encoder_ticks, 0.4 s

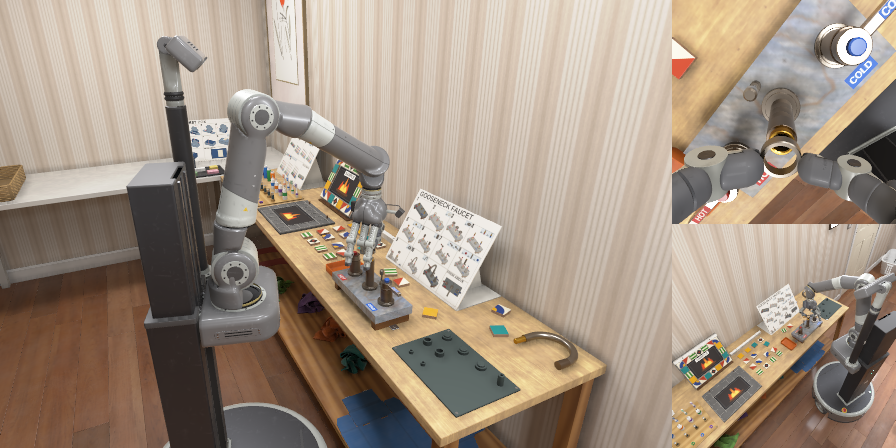R joints -2 6 20 116 -22 69 131, 461 153 195, -1 -1 -100, -60 -80 1, 22, tips 0 -26 158, 30 95 176, 0 20 161, -30 94 176. Torso joints 622. Base. Camera 159 -1099 822, 14 91 -39, 99 -16 -1
2020,2120,2274,3371,1800,2830,3543,22,0,-26,158,30,95,176,0,20,161,-30,94,176,622,0,0,2048

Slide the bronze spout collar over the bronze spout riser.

2018,2139,2272,3385,1806,2798,3558,8,0,-17,154,30,94,177,0,5,153,-30,95,176,622,0,0,2048
